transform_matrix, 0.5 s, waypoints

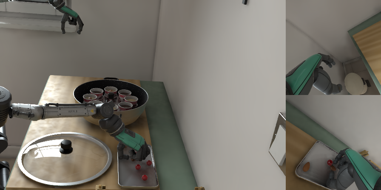R 547 -482 14, 5 -2 -100, 93 -36 5, 14, tips 18 26 107, 17 67 108, 7 43 74, -10 40 66, -21 39 59. L 504 415 215, 0 0 -100, -100 1 0, 62, tips 15 -8 125, 24 -86 126, 7 -85 125, -10 -41 66, -21 -39 59. Base. Camera 147 -1441 744, 36 83 -42, 93 -35 9
right matrix: 0.362 0.931 0.047 0.547 0.932 -0.361 -0.019 -0.482 0.000 0.050 -0.999 0.014; gripper: 0.014; thumb: 0.018 0.026 0.107; index: 0.017 0.067 0.108; middle: 0.007 0.043 0.074; ring: -0.010 0.040 0.066; little: -0.021 0.039 0.059
left matrix: -0.007 -1.000 -0.001 0.504 -1.000 0.007 0.000 0.415 0.000 0.001 -1.000 0.215; gripper: 0.062; thumb: 0.015 -0.008 0.125; index: 0.024 -0.086 0.126; middle: 0.007 -0.085 0.125; ring: -0.010 -0.041 0.066; little: -0.021 -0.039 0.059
base: 0.000 0.000 0.000

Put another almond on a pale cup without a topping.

right matrix: 0.354 0.934 0.047 0.548 0.935 -0.353 -0.018 -0.481 -0.001 0.050 -0.999 0.011; gripper: 0.004; thumb: 0.018 0.032 0.106; index: 0.018 0.057 0.108; middle: 0.007 0.044 0.073; ring: -0.010 0.041 0.066; little: -0.021 0.039 0.060
left thumb: 0.015 -0.009 0.125; middle: 0.007 -0.084 0.126; ring: -0.010 -0.041 0.065; little: -0.022 -0.039 0.059
